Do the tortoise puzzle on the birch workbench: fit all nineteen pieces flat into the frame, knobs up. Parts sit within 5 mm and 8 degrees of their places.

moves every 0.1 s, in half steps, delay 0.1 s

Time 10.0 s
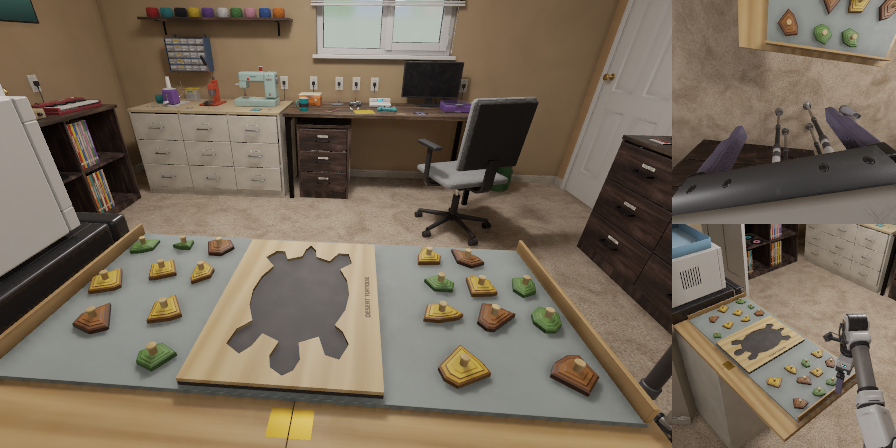C529 R638534328501600500474500596110e701511275

hold
R500500500500494500500
R500500500500484500500e500500500
R500500500500464500500e496504498
R500500500500442500500e504496502
R500500500500428500500e507494503
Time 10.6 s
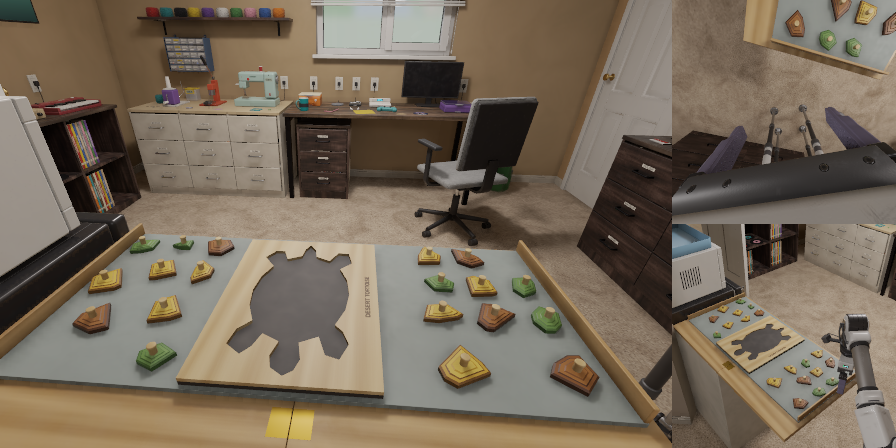C529 R638534328501600500451501587110e702511275

R500500500500424500500e503500501
R500500500502436499500e499504498
R500500500502454499500e498506497
R500500500500476500500
R500500500500490500500e495506496
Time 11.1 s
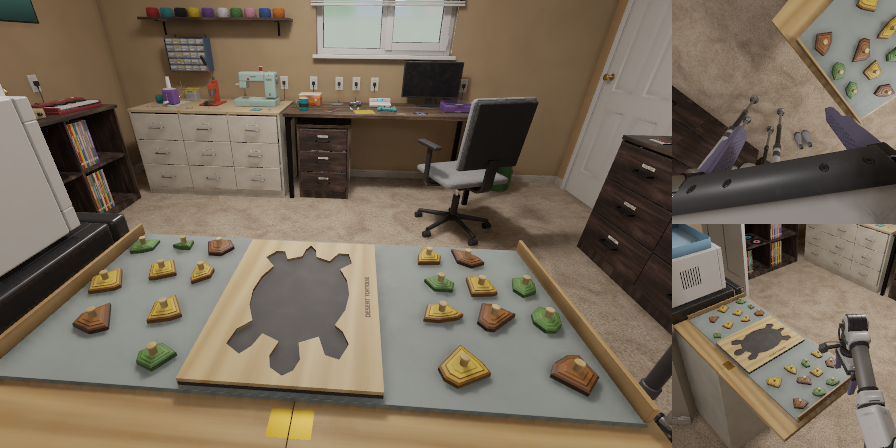C529 R638534328501600500416501555110e702511275

hold
hold
R500500500500502500500
R500500500500510500500
R500500500500522500500
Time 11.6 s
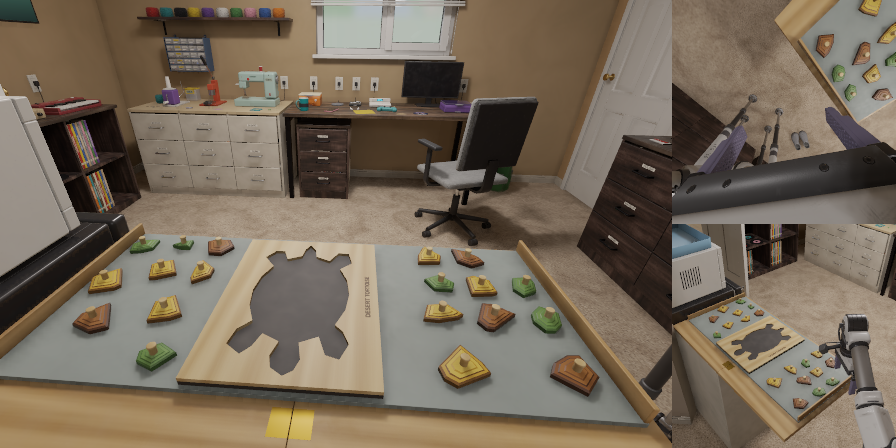C529 R638534328501600501417501556110e701512275

R500500500498544501500
R500500500498564501500e466532488
R500500500500582500500e473526491
R500500500500590500500e488512496
R500500500500586500500e497502499
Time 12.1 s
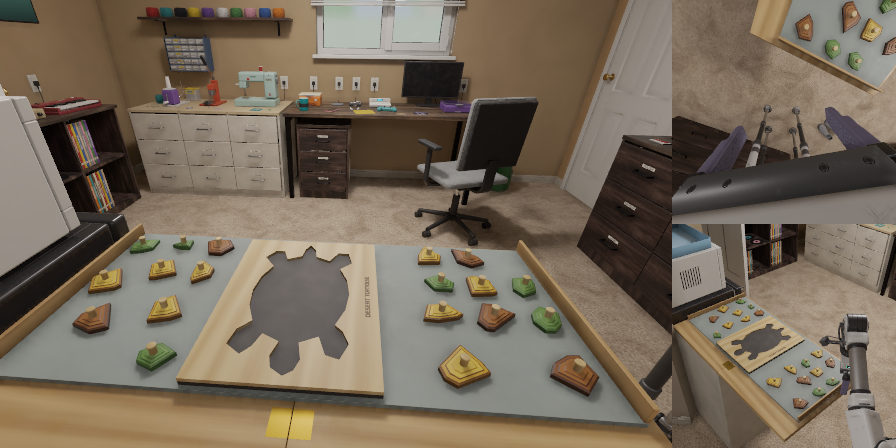C529 R638534328501600500461500592110e695518272

R500500500500576500500e500500500
R500500500500556500500e501498502
R500500500498536501500
R500500500498516501500e500498500
hold
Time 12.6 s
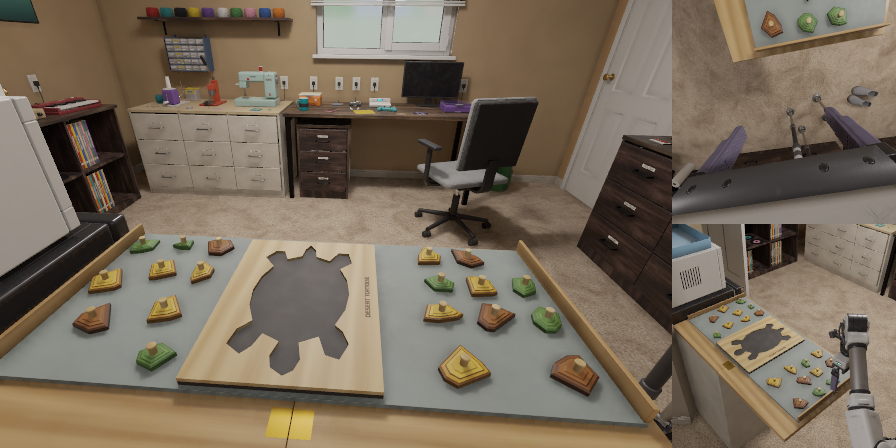C529 R638534328500600499505501600110e694518272

hold
hold
hold
B503497501
B508492502
B515486503
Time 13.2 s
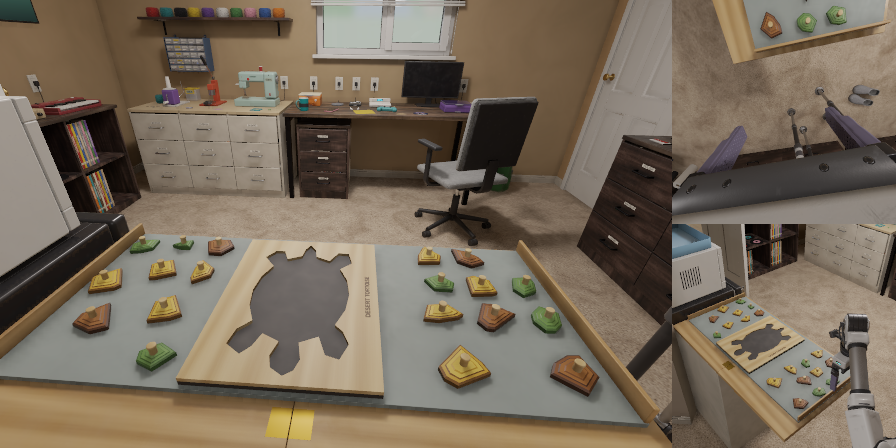C529 R637534328500600500504500600110e694518273

B521481504
B527476506
B533471507
B538467508
B541463509
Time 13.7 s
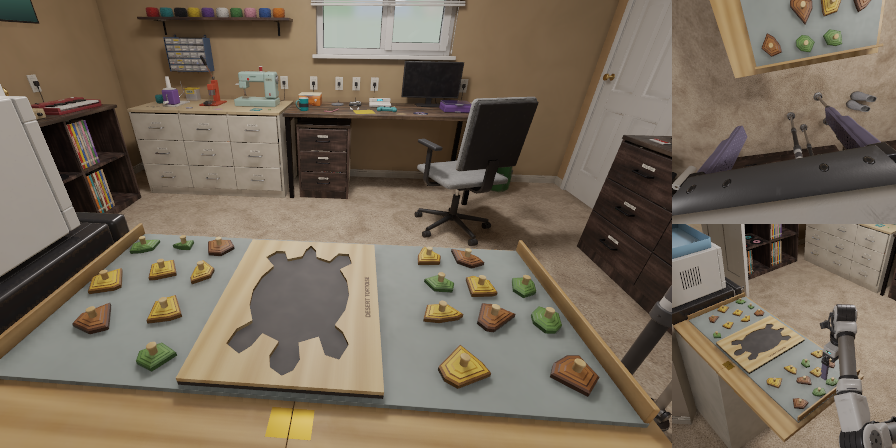C529 R620534334500600499502501600110e678518280

B544460510
B547458511
B549457511
B549456511
B549456511
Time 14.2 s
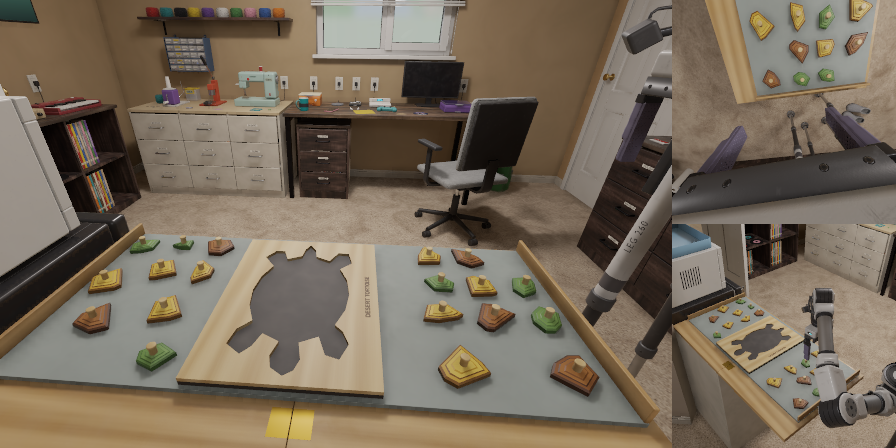C529 R593534342501600500498500600110e652518290

B549456511
B547458510
B545460510
B541463509
B537466508
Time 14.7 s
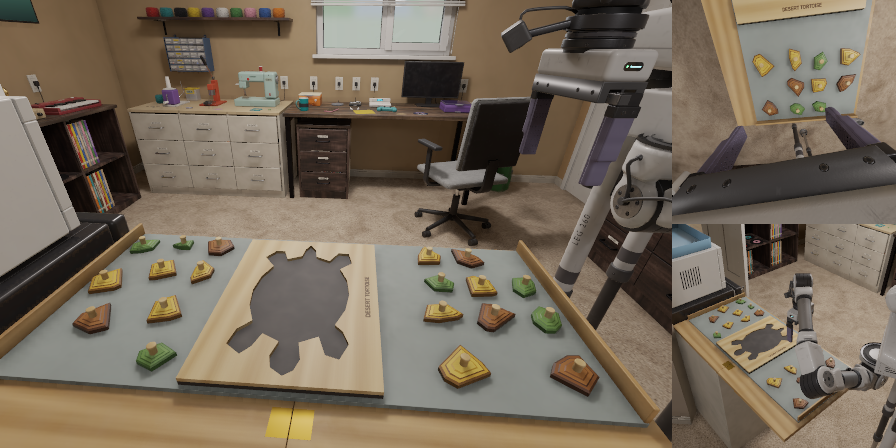C529 R565534350501600499495501600110e627518300

B532471507
B528476506
B522481505
B516485504
B509491502
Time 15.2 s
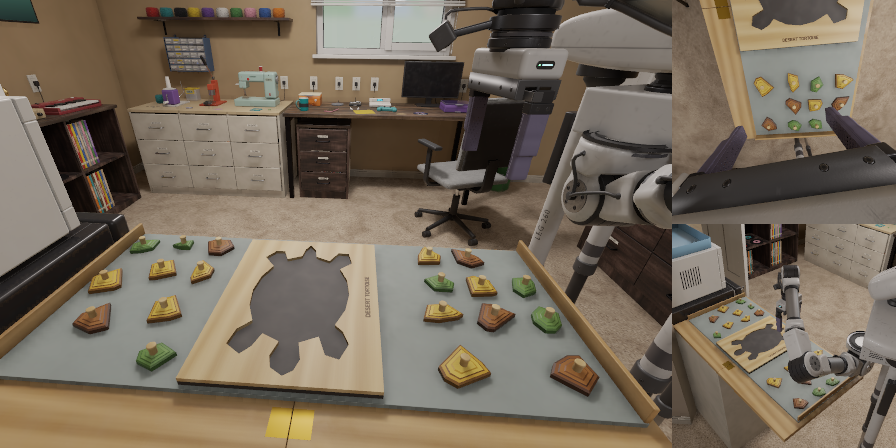C529 R549534353501600499493501600110e612518305

B503496501
B500498502
B500495505
B500491508
B500487511
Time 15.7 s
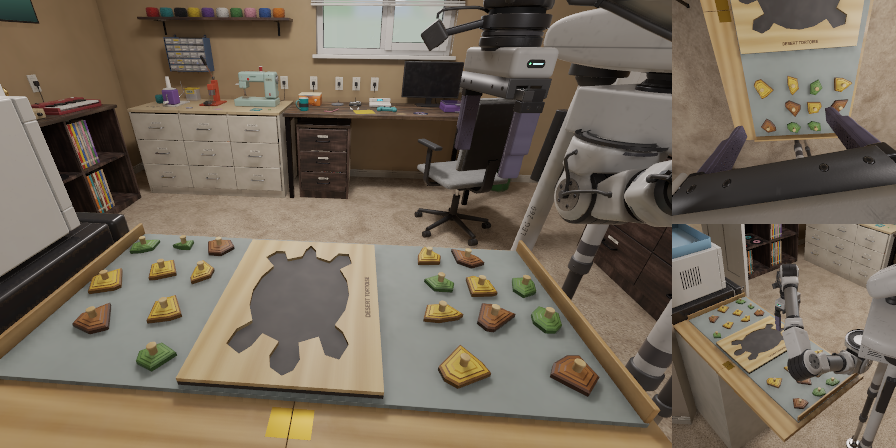C529 R548534354501600500491501600110e612518306

B500484514
B501481518
B501478520
B501475523
B500472526
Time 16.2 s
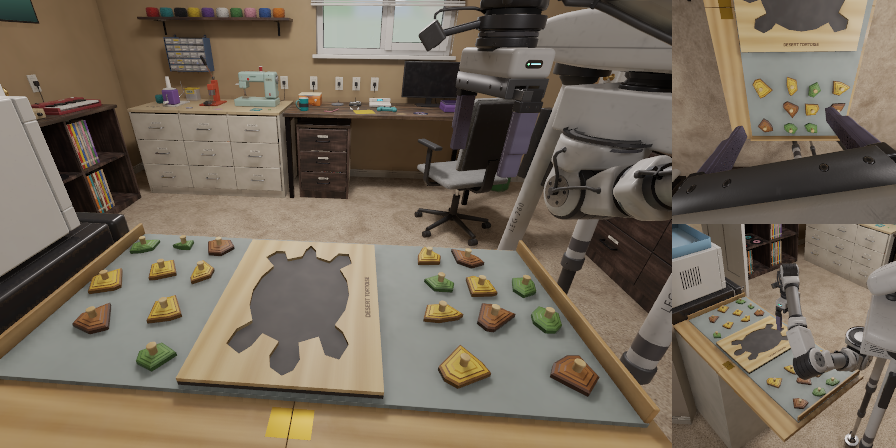C529 R548534355501600500485500599110e614518312

B501469529
B501466530
B501464532
B501462535
B501460537
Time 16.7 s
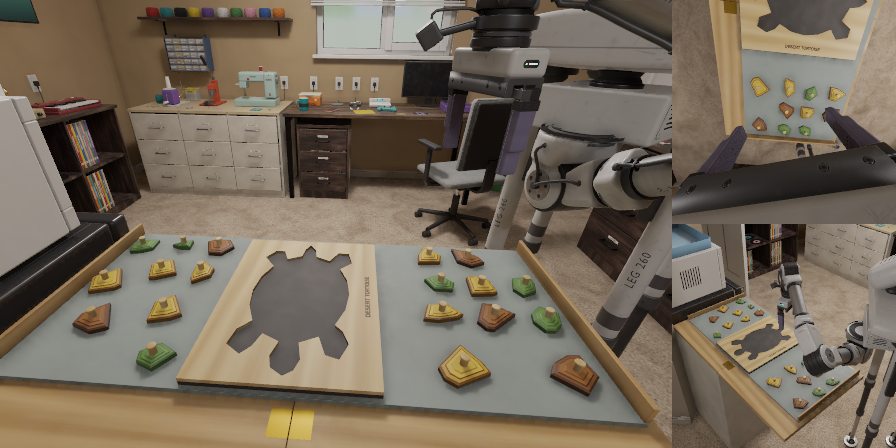C529 R547534357501600500474501597110e618518321

B501458538
B501456539
B502455541
B502454542
B502453543
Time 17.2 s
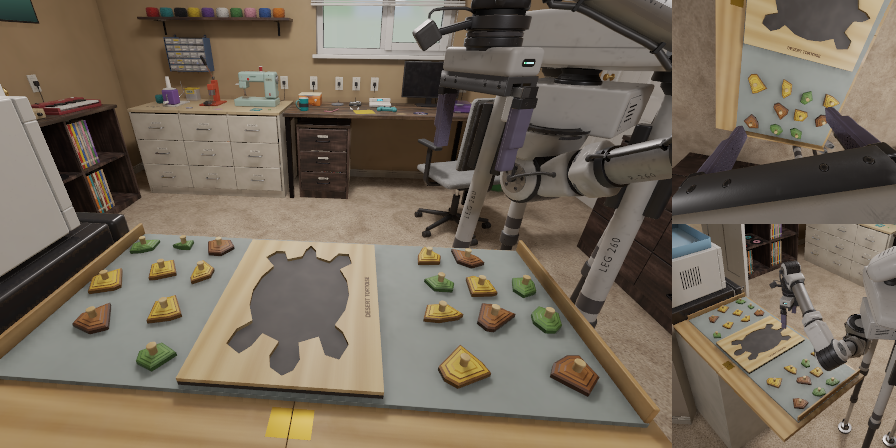C529 R546534359501600500460500592110e621518334

B502452543
B502452544
B502452544
B502453544
B502453543
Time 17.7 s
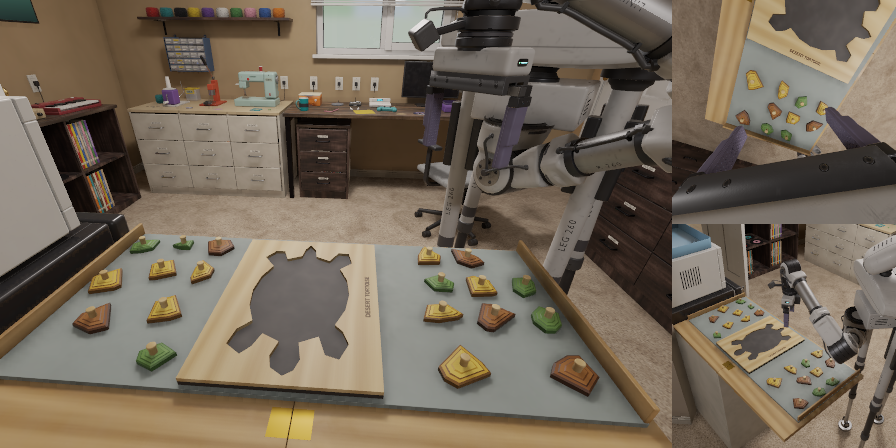C529 R544534361501600500447500585110e622518348

B501453542
B501454541
B502456541
B502457540
B501459538
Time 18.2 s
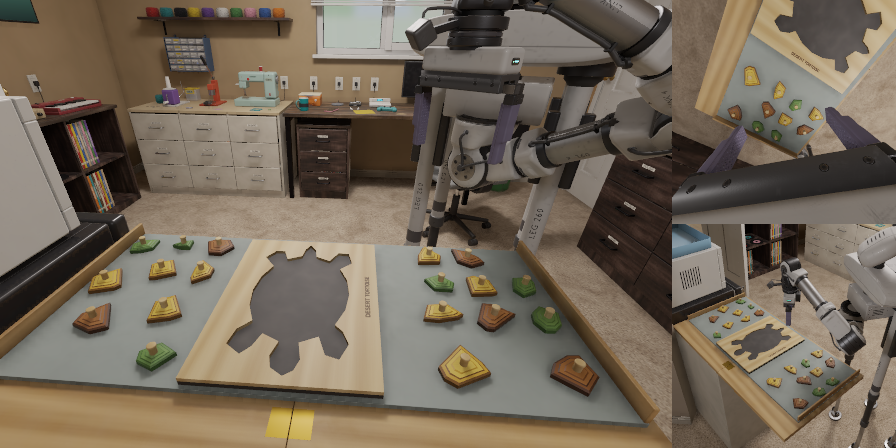C529 R542534363501600500435500576110e621518362

B501460536
B501463534
B501465532
B501468529
B501470527
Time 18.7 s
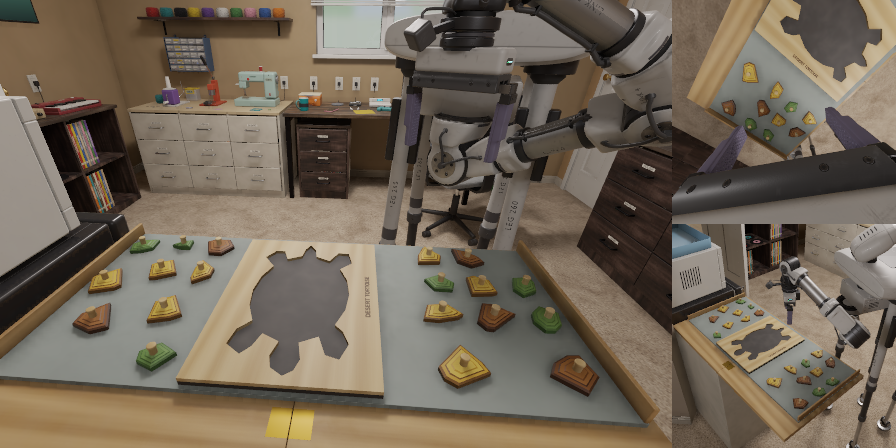C529 R540534365501600500426501567110e619518372

B501473525
B500476522
B500479519
B500482516
B500485513
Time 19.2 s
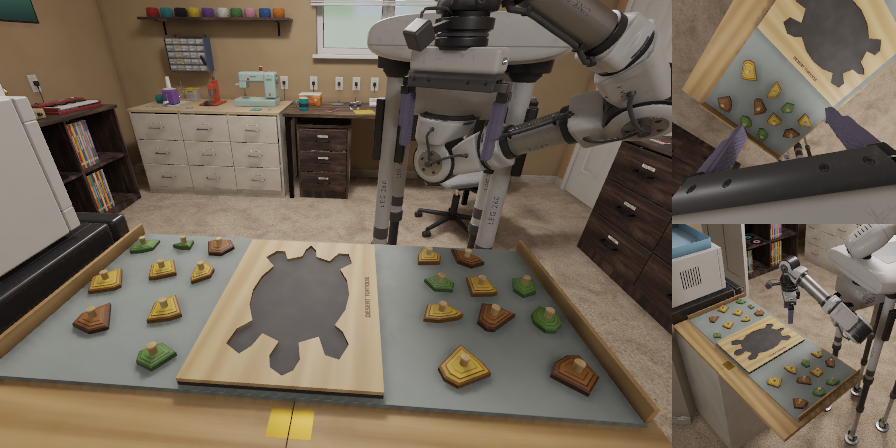C529 R539534365501600500421501562110e617518379

B500489510
B500493507
B500496504
B500497502
B498495504
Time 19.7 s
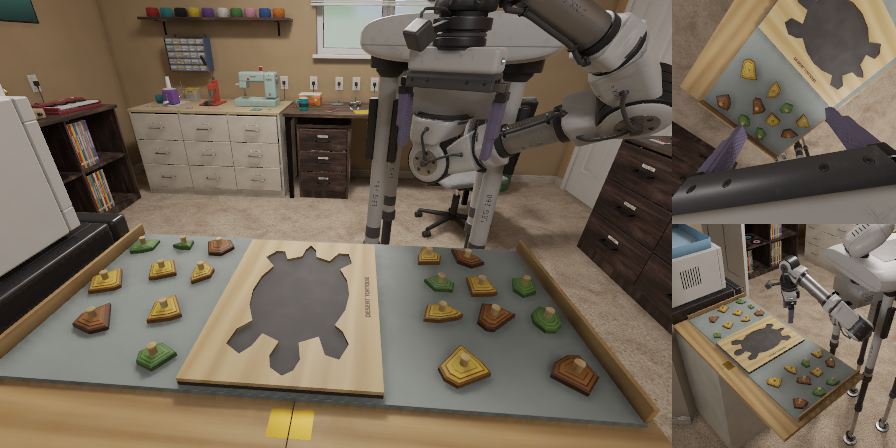C529 R538534365501600500420501560110e616518381

B496491508
B493485512
B491480516
B489475521
B488471525
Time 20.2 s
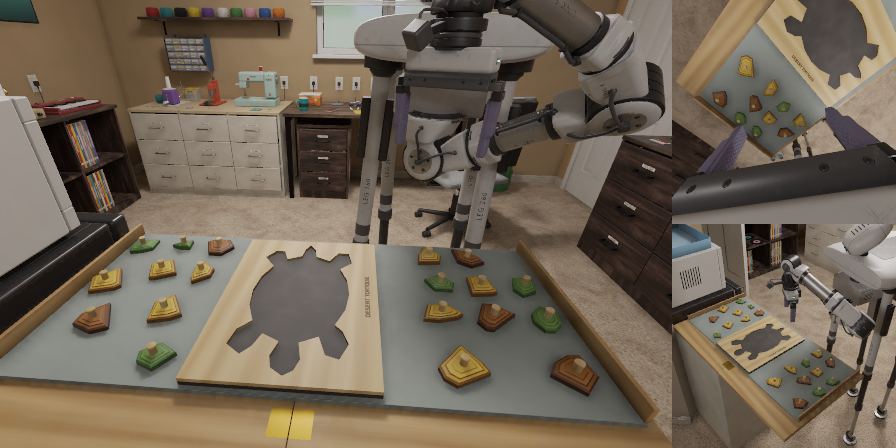C529 R538534369501600500417500556110e615518389

B487466528
B485463530
B484460533
B483458535
B482456537
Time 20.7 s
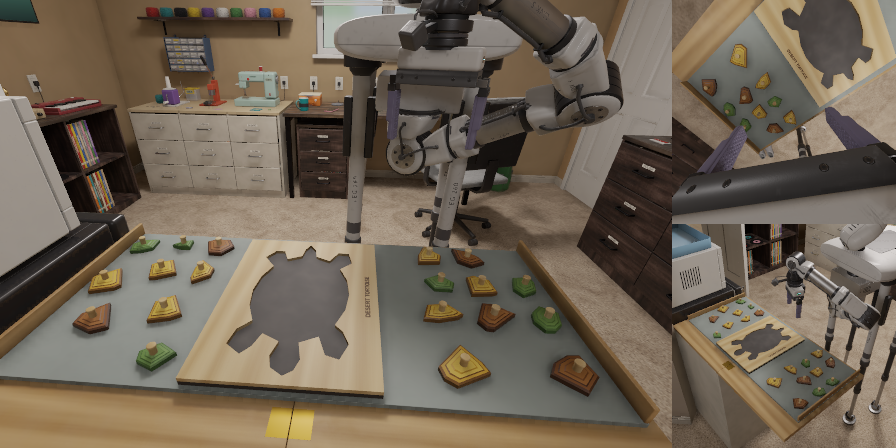C529 R536534379501600500411500546110e611518406

B481454538
B481453538
B481453538
B482454538
B482456537
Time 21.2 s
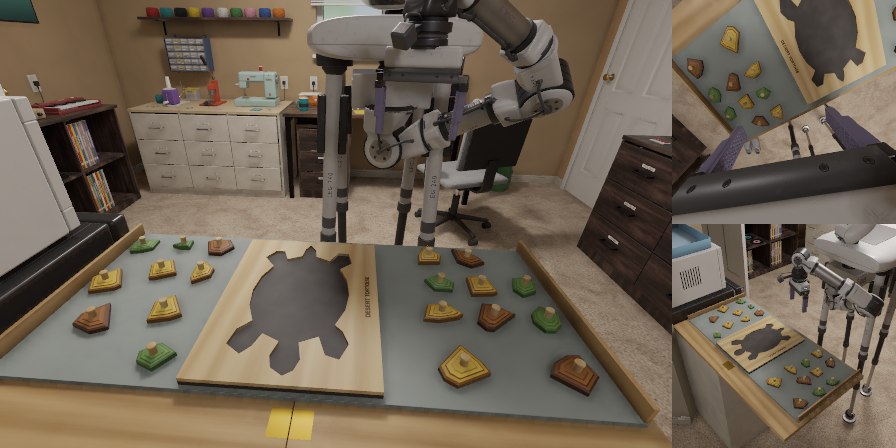C529 R533534390501600500406501534110e603518427

B483458536
B484460533
B485462531
B486466528
B487470525
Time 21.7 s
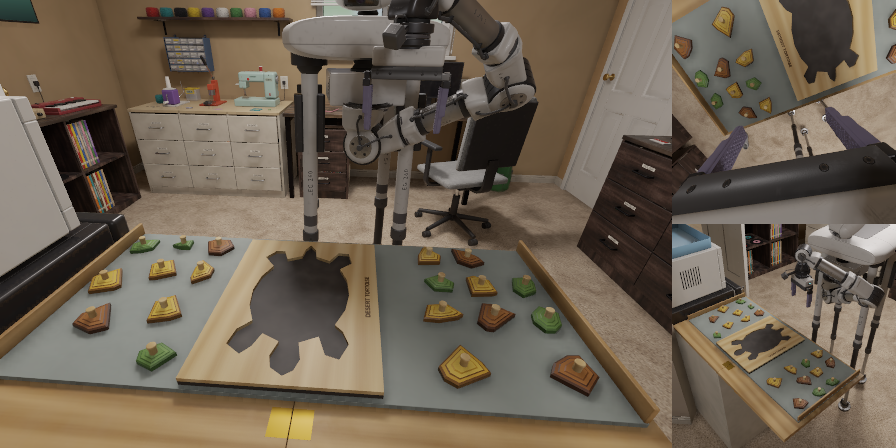C529 R529534399501600500403501523110e594518444

B489474522
B491479518
B493484514
B495489509
hold
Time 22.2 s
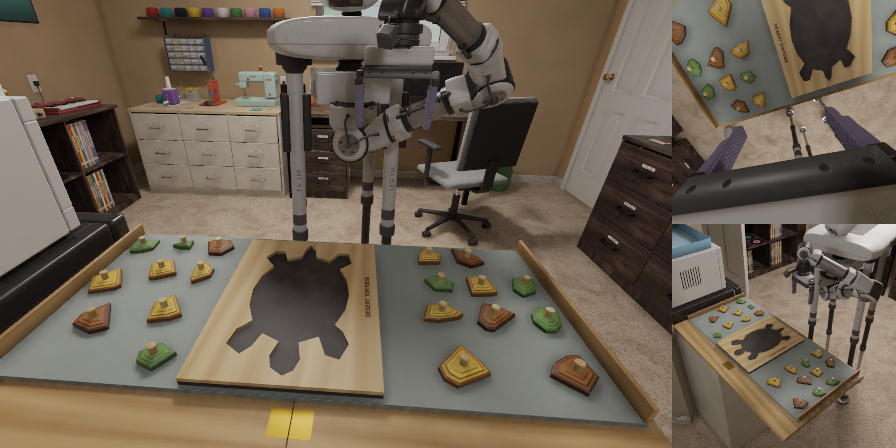C529 R527534403501600500401501517110e589518452

hold
hold
hold
hold
hold
